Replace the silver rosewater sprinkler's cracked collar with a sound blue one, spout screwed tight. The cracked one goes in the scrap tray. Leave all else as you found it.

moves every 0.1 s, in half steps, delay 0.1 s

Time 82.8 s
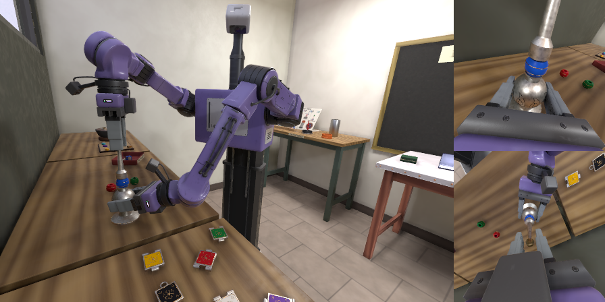C515 R433535376500600500544500410028e416478458 L429572377405526514515500599059e522491399

R500500500498354500500
R500500502498356500500
R500500502500356500500
R501498502500354500500
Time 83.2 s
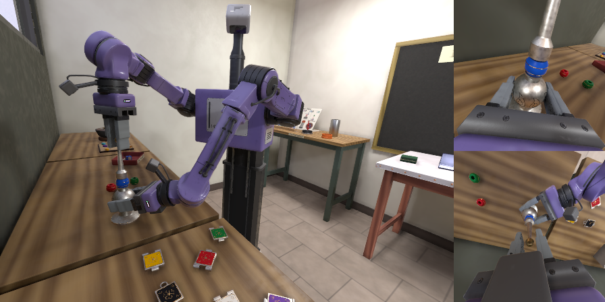C515 R433535376500600500595500470028e415479458 L429572377405526514515500599059e522491399

R502498500500354500500
R502498500500354500500
R500500500500354500500
R500500500500354500500
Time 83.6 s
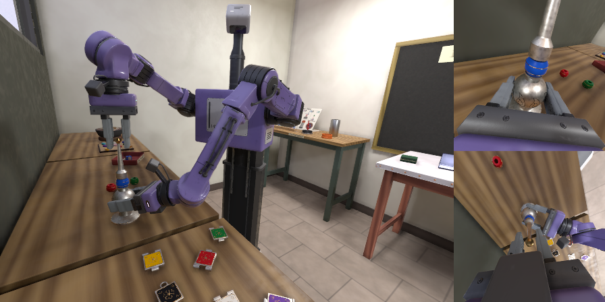C515 R433535376500600500587500549028e415479458 L429572377405526514515500599059e522491399

R500500500500354500500
R500500502500354500500
R500500502500356500500
R500500502500356500500
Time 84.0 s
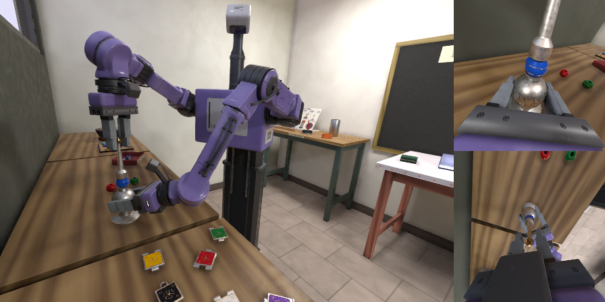C515 R433535376500600500523500597028e415480458 L429572377405526514515500599059e522491399

R502498500500354500500
R502498500500354500500
R502498500500354500500
R500500500500362500500
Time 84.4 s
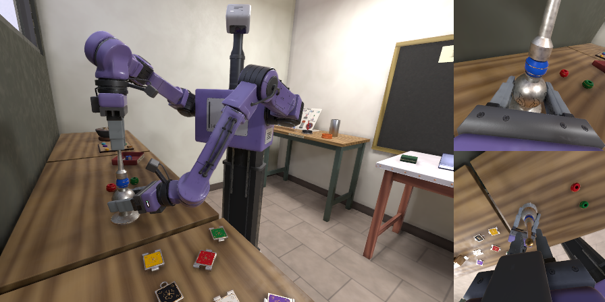C515 R433535376500600500445500584028e415480458 L429572377405526514515500599059e522491399

R500500502500400500500
R500500502500444500500
hold
hold
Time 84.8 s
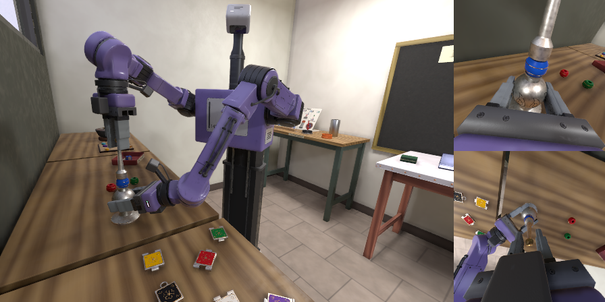C515 R433535376500600500410500544028e414480458 L429572377405526514515500599059e522491399

hold
hold
R500498500
R500498500500500500472
R502498500500506500500
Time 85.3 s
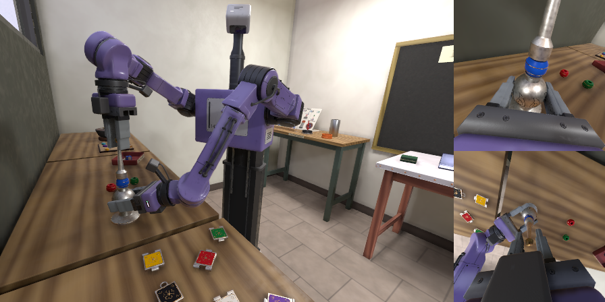C515 R433535376500600500410500543015e414480458 L429572377405526514515500599059e522491399

R502500500500514500500
R502500500500532500500
R502500500500552500500
R500500500500586500500
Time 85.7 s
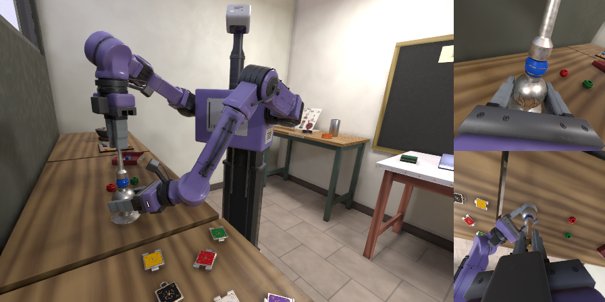C515 R433535376500600500417500556015e415480458 L429572377404526514515500599059e522491399

R500500500500614500500
R500500500500634500500
R502500500500642500500e504494501
R502500500500644502500
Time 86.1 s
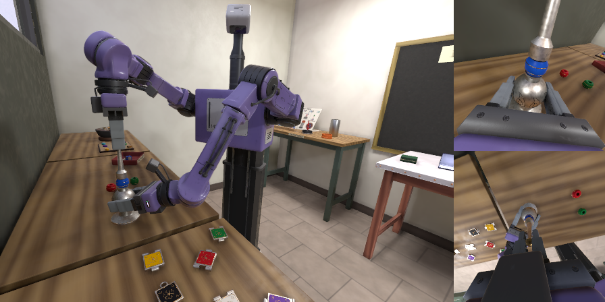C515 R433535376500600500470500595015e415480458 L429572377404526514515500599059e522491399

R502500500500646502500
R500500500500646502500
R500500500498646500500
R500500502498646500500
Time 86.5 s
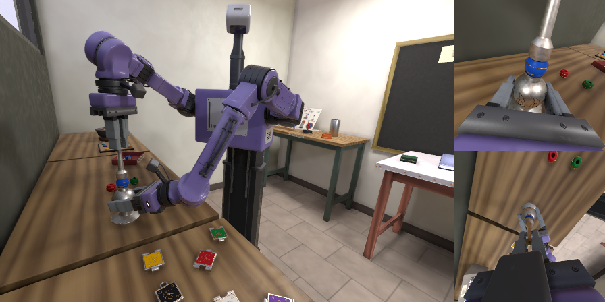C515 R433535376500600500549500587015e415479458 L429572377404526514515500599059e522491399

R500500502498646500500
R500500500500646500500
R500500500500646500500
R502500500500646500500
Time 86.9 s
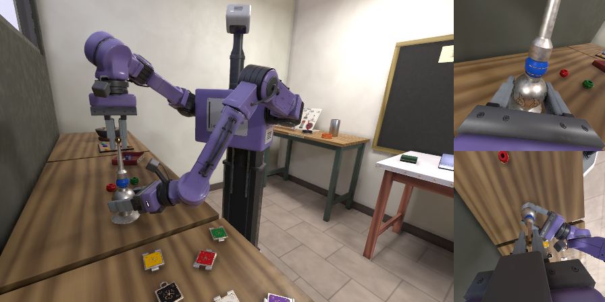C515 R433535376500600500597500524015e415479458 L429572377405526514515500599059e522491399

R502500500500646502500
R502500500500646502500
R500500502500646500500
R500500502500646500500e504494501
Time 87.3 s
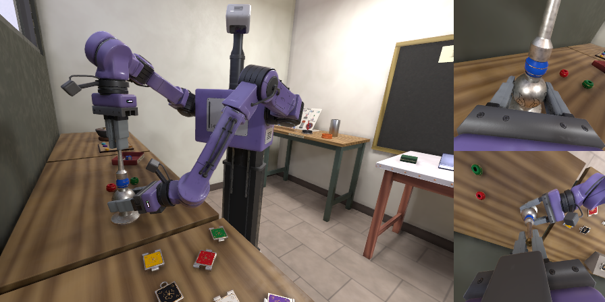C515 R433535376500600500584500445015e415479458 L429572377404526514515500599059e522491399

R500500502500646500500
R502500500500646500500
R502500500500644500500
R502500500500644500500
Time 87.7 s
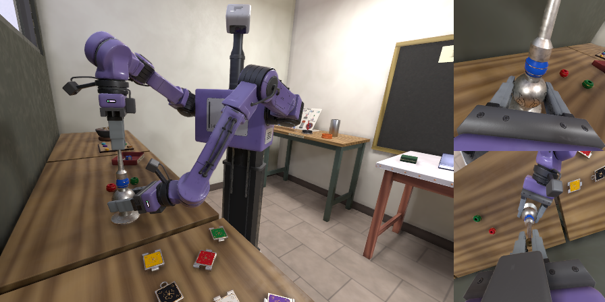C515 R433535376500600500517500402015e416478458 L429572377404526514515500599059e522491399

R500500500500646500500
R500500502500646500500
R500500502500646500500
R500500500500646500500
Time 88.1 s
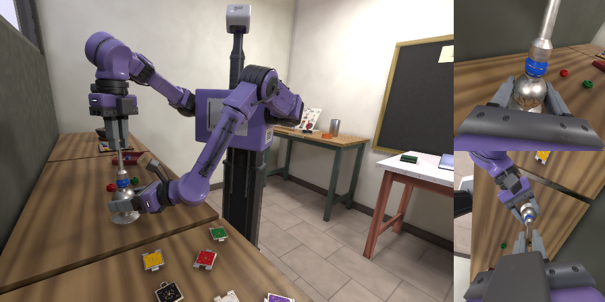C515 R433535376500600500440500420015e416478458 L429572377404526514515500599059e522491399

R502500500500646500500
R502500500500646500500
R502500500500638500500
R500500500500600500500e506494501
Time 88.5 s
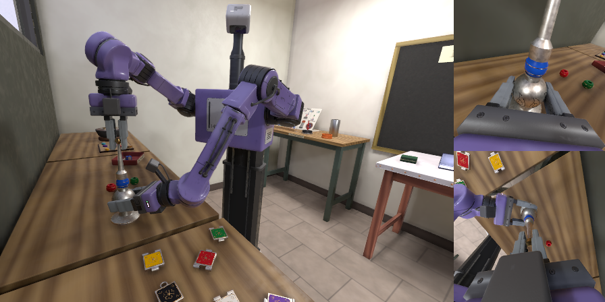C515 R433535376500600500401500488015e416478458 L429572377404526514515500599059e522491399

R500498500500556500500
hold
hold
hold
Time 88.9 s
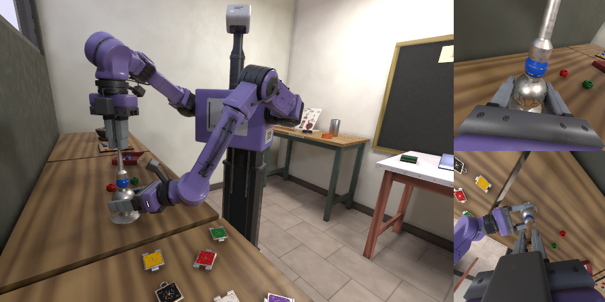C515 R433535376500600500401500512015e417477458 L429572377404526514515500599059e522491399

hold
hold
hold
R501498502
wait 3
R501498502500494500513
R501498502500486500500
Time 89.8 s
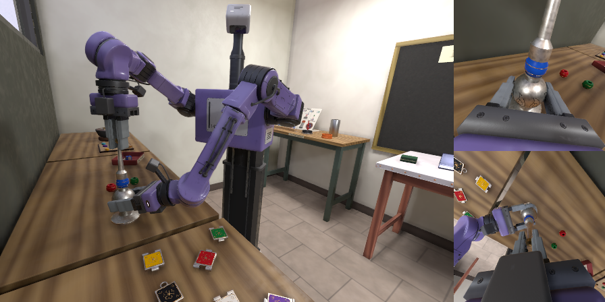C515 R433535376500600500401500512017e417477458 L429572377404526514515500599059e522491399

R500500502500468500500
R500500500500448500500
R500500500500418500500
R500500500500392500500
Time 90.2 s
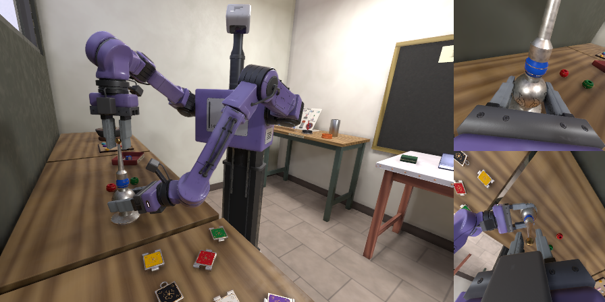C515 R433535376500600500400500493028e417477458 L429572377405526514515500599059e522491399

R500500502500374500500
R500500502500366500500
R501500502500364500500
R502498500500362500500
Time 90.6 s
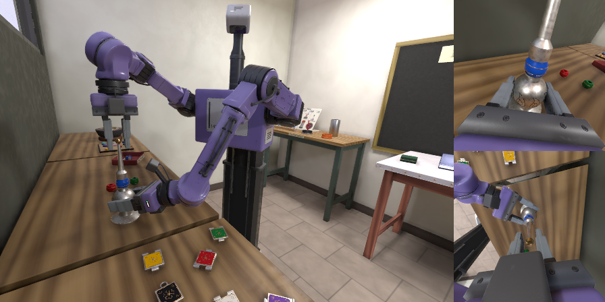C515 R433535376500600500427500431028e416478459 L429572377405526514515500599059e522491399

R502498500500362500500
R500498500500362500500
R500500500500362500500
R500500500500362500500
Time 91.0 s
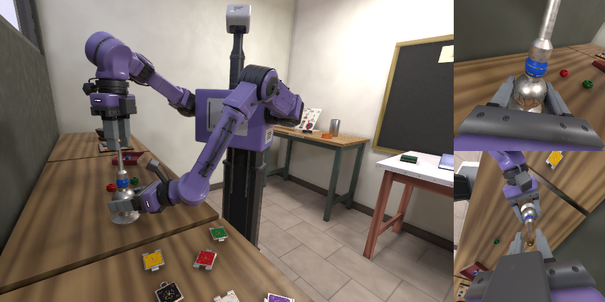C515 R433535376500600500496500400028e416479458 L429572377405526514515500599059e522491399

R502500500500364500500
R501498502500364500500
R501498502500364500500
R500498502500362500500
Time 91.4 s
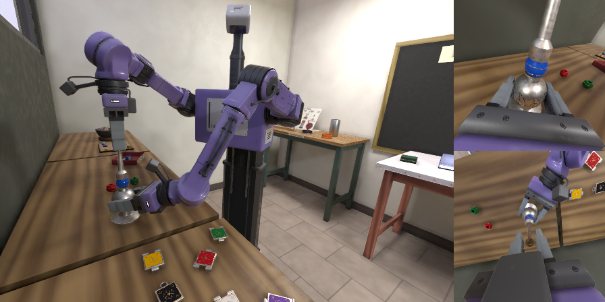C515 R433535376500600500566500425028e415479458 L429572377405526514515500599059e522491399

R500500500500362500500
R500500500500362500500
R500500500500362500500
R502500500500362500500
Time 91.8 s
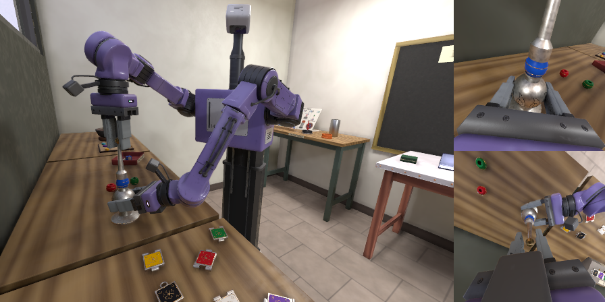C515 R433535376500600500600500493028e415479458 L429572377405526514515500599059e522491399

R502500500500364500500
R502500500500370500500
R500498502500406500500
R500498502500446500500
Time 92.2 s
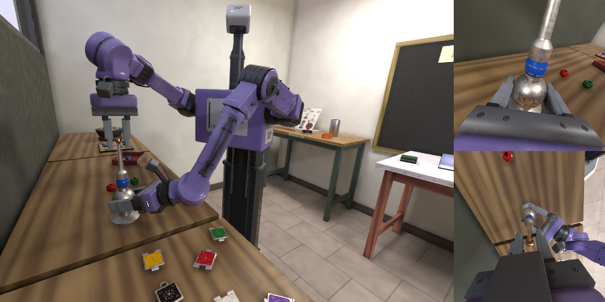C515 R434535376500600500578500563028e415480458 L429572377405526514515500599059e522491399

hold
hold
hold
hold
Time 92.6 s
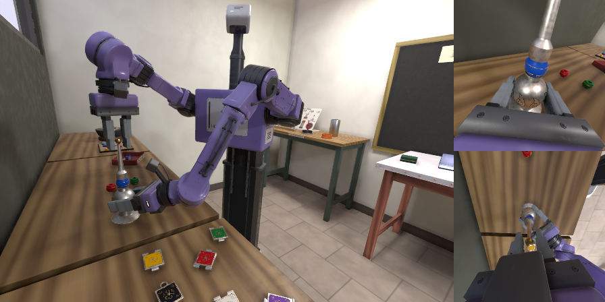C515 R433535376500600500567500574028e415480458 L429572377405526514515500599059e522491399

R500500500500508500472
R500500500500516500500
R500500500500532500500
R502500500498552500500
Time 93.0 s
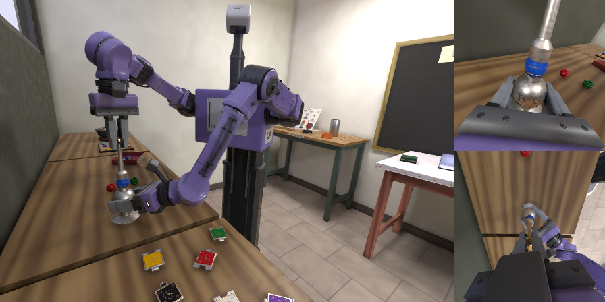C515 R433535376500600500573500569015e415480458 L429572377405526514515500599059e522491399

R502500500498582500500
R500500500498608500500e501494502
R500500500500624500500
R500500500500632500500
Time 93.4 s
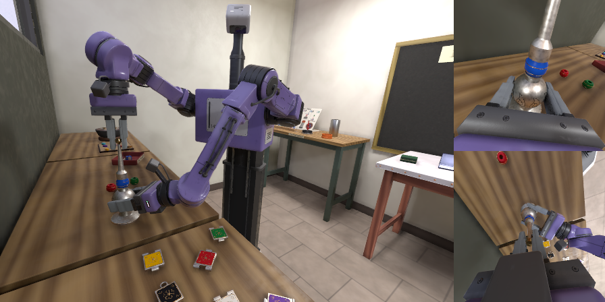C515 R433535376500600500597500523015e415479458 L429572377405526514515500599059e522491399

R500500500500634500500
R500500502500636500500
R500500502500636500500
R500500502500636500500
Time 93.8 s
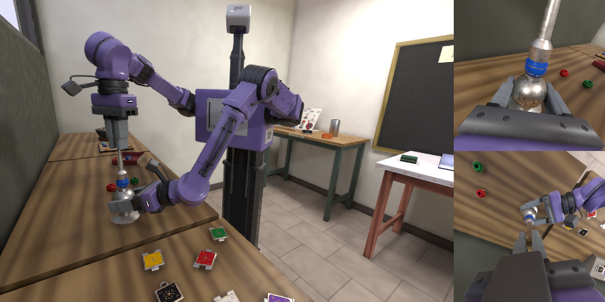C515 R433535376500600500587500450015e415479458 L429572377405526514515500599059e522491399

R502500500500636500500
R502500500500636500500
R502500500500634500500
R500500500500634500500
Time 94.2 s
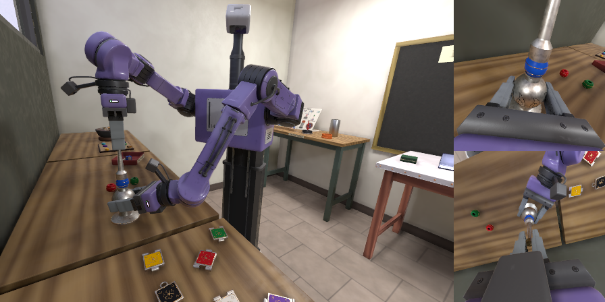C515 R433535376500600500528500404015e415479458 L429572377405526514515500599059e522491399

R500500502500634500500
R500500502500636500500
R500500502500636500500
R500500500500636500500e506494499
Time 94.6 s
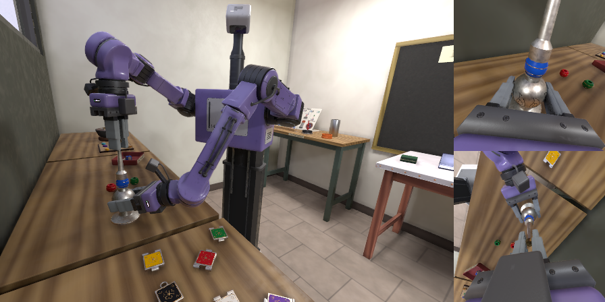C515 R433535376500600500455500411015e415479458 L429572377405526514515500599059e522491399

R500500500500636500500
R502500500500636500500
R502500500500638500500
R500500502500630500500
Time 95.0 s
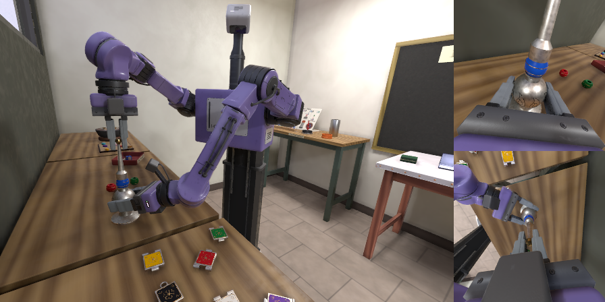C515 R433535376500600500406500465015e416478458 L429572377405526515516500599059e522491399

R500498502500596500500
hold
hold
hold
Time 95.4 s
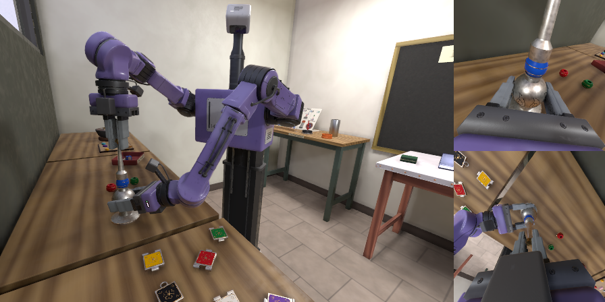C515 R433535376500600500400500506015e417477458 L429572377405526515516500599059e522491399

R500500500
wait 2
R502500500500502500540 L500498500500498500535
R502500500500502500540
R502498500500502500540
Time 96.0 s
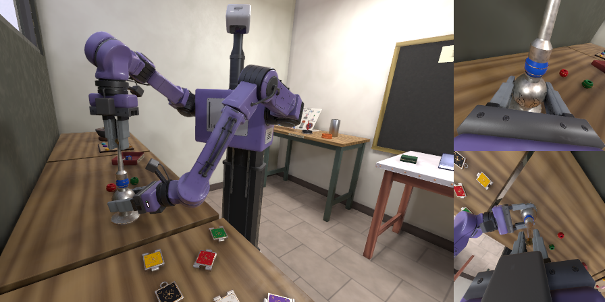C515 R433535376500600500400500506048e417478458 L429572377405526515515500599086e522491399

R500498500500500500539
hold
hold
L502500500
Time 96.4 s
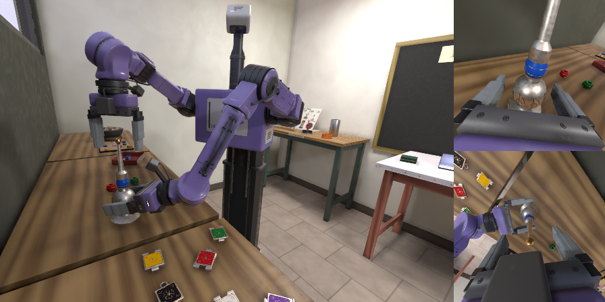C515 R433535376500600500400500507094e417478458 L429572377405526514515500599094e522491399

R500490500 L513496499e501492502
R500476500 L528490496e510482500
R500452500 L551478493e526468496
R502432500 L572470490e541458493
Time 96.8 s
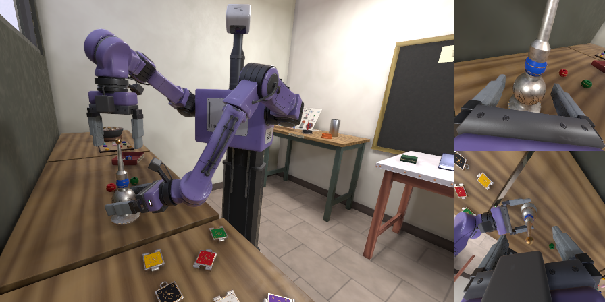C515 R433532376500600500400500507094e418476458 L432571376405526514514500599094e523488399

R501416502 L587464487e551452491
R504414501 L591464488e553452494
R502426500 L576468489e546460494
R502448500 L557478493e535470498
